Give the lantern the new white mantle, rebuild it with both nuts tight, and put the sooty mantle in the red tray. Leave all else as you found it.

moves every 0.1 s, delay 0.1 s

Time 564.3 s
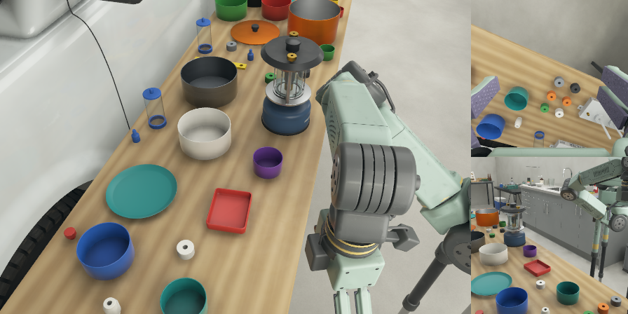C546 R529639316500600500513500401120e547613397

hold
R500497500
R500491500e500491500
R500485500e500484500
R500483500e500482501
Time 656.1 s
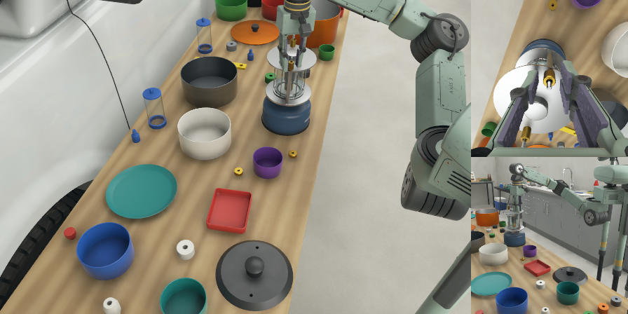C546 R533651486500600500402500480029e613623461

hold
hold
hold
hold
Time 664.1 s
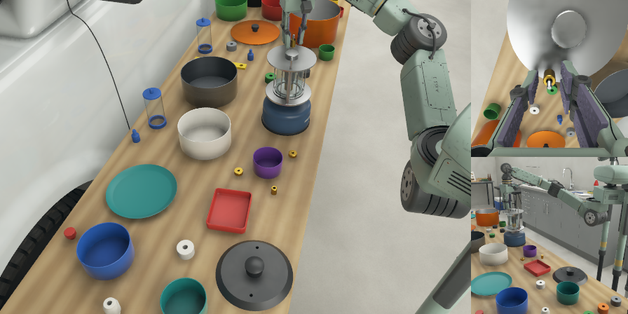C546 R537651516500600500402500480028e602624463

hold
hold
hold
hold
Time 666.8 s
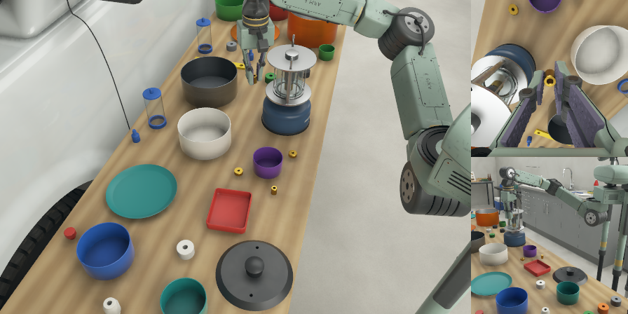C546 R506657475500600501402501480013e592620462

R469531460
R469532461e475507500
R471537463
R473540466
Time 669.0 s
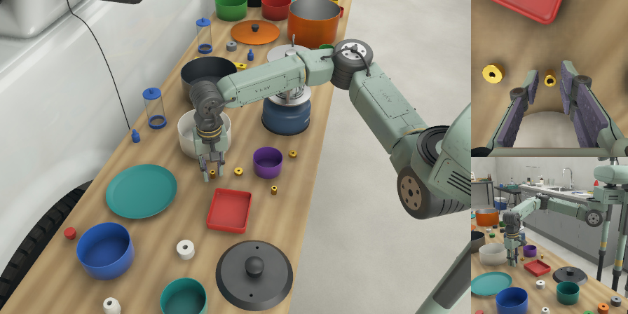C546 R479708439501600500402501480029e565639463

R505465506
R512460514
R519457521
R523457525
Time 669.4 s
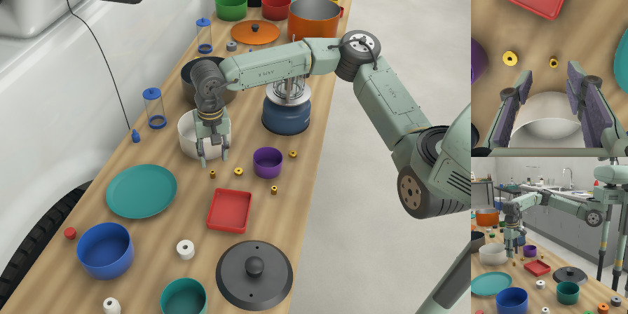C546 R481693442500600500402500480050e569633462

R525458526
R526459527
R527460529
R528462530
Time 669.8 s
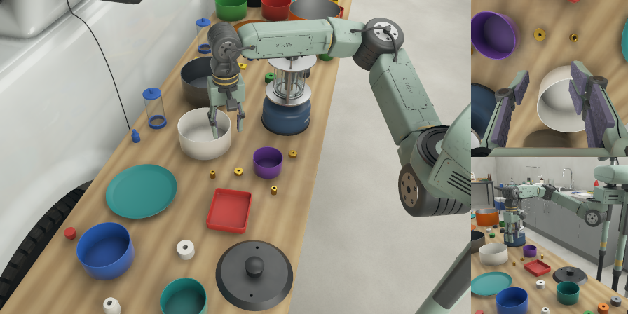C546 R489678451500600500402500480054e580625462

R528464530
R528465531
R529464532
R530464532
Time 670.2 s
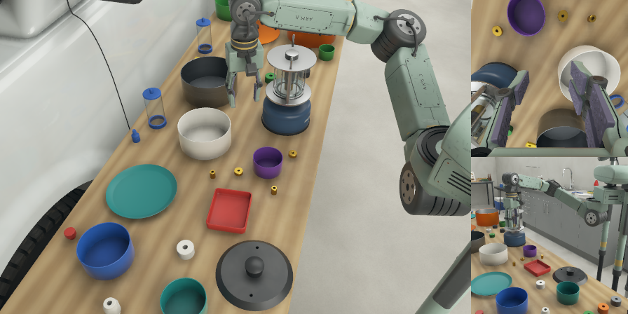C546 R502661465500600500402500480054e590620462

R530464532500500500500
R530468532
R532473534
R535481537
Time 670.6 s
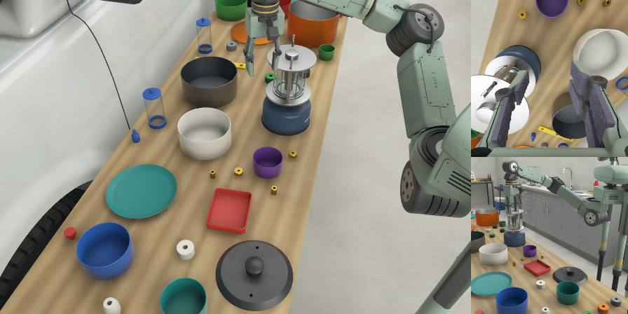C546 R514646478499600500402499480054e597616460

R536490539e517497497
R534498537
R530502532
R522503523
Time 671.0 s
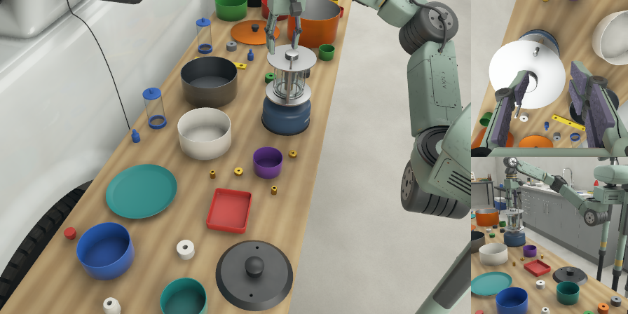C546 R528641493500600500402499480054e604615459

R514502516
R507501508
hold
hold
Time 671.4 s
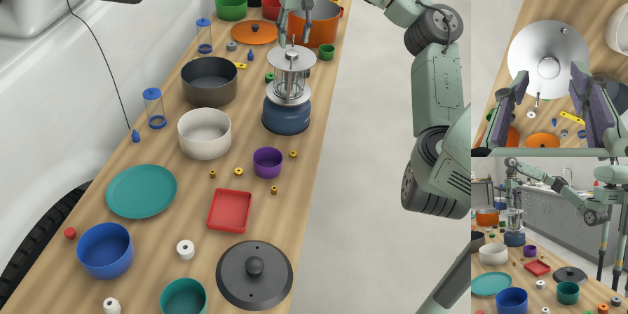C546 R535642501500600500402500480054e607617459

hold
R499517500
R500532500
R500530500
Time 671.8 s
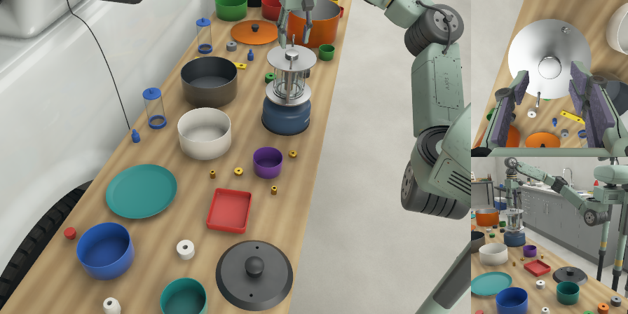C546 R535644501500600500402500480054e607618459

R500515500
hold
R500501500
R500500500500500500479
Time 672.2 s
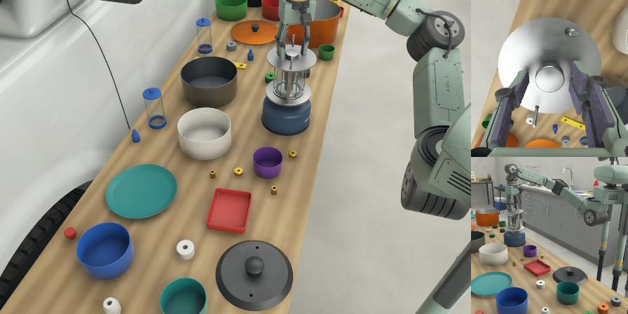C546 R535652501500600500402500480054e610622461

R500501500
hold
hold
hold
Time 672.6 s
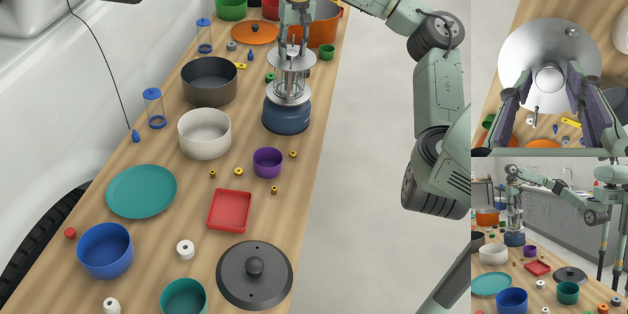C546 R535652501500600500402500480042e610622461

hold
hold
R500500500500500500495
hold
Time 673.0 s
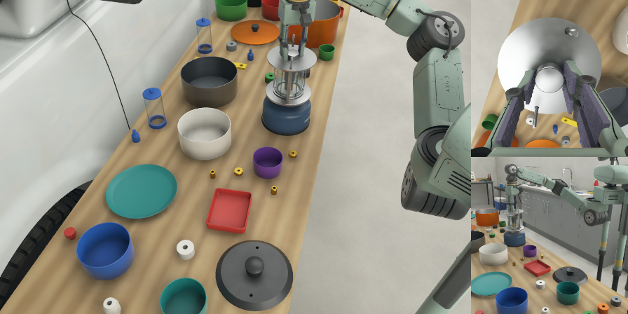C546 R535652501500600500402500480037e610622461

hold
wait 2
R500489500
R500478500
R500468500
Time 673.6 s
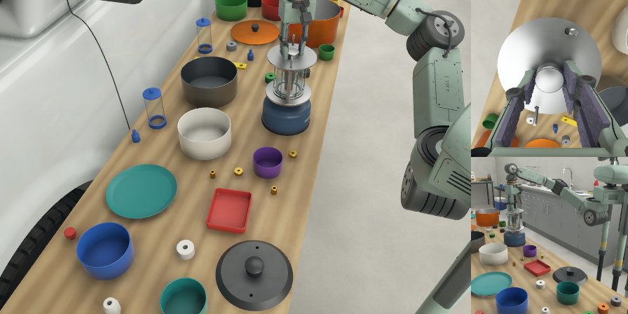C546 R535650501500600500402500480036e610621461

R500466500
R500468501500501500500
R503474503500503500500
R511484513500504500500
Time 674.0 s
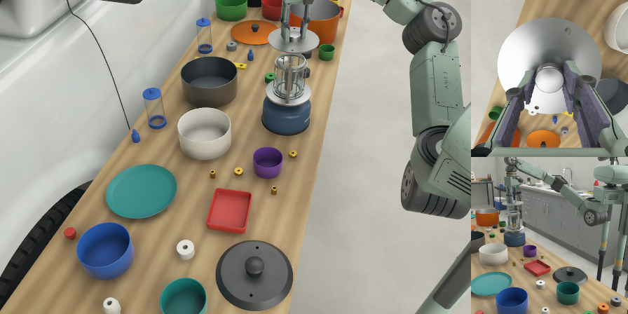C546 R535637501500600500402500481036e605615458

R518494524500504500500
R527503535500505500500
R531507540500505500500
R533510543501506499500
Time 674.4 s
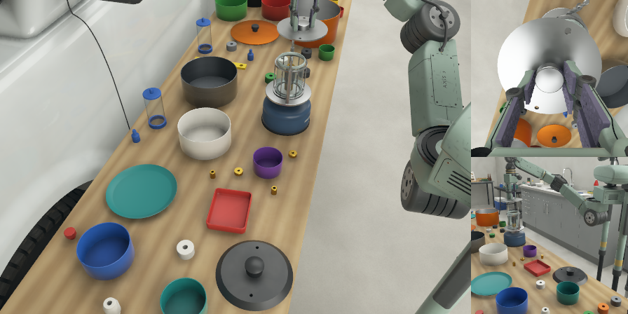C546 R543635512500600499401500487036e604614458

R532514542501506499500
R527524536501506500500
R522535528501506500500
R516546521501506500500
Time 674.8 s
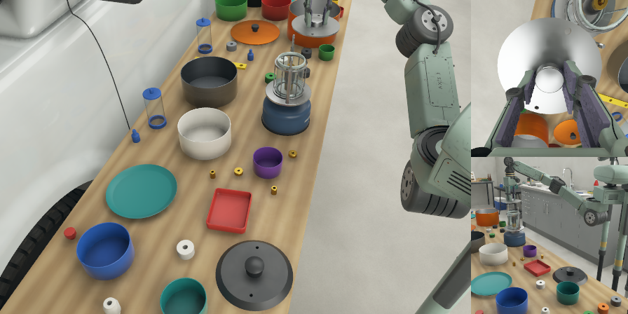C546 R555643527500600499400500496036e602618460

R510550514501506500500
R509554511500506500500
R508553510500506500500
R508554509500506500500
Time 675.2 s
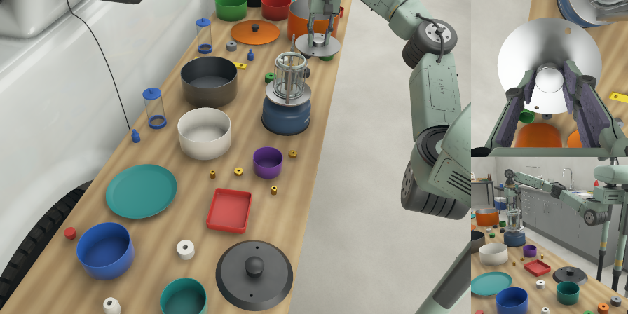C546 R560663533500600500400500504036e610628463

R506554508500506500500
R504555506500505500500
R503554504500505500500
R501551501500505500500
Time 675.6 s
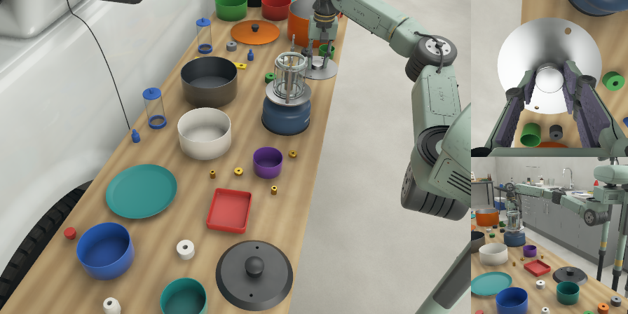C546 R562686537500600500401500512036e615639465

R501548500500505500500
R500541499500505500500
R500531500
R500518500501502500500
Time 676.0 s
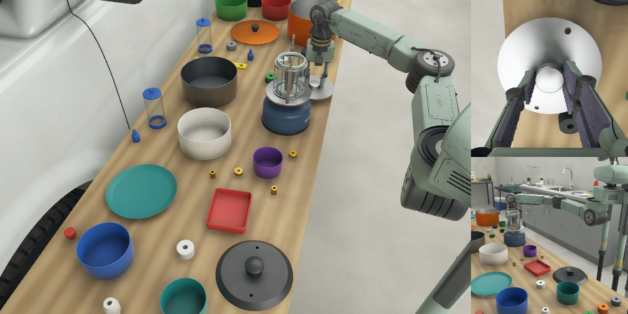C546 R562705537500600500402500519036e618649466

R500509500500501500518
hold
hold
R500500500
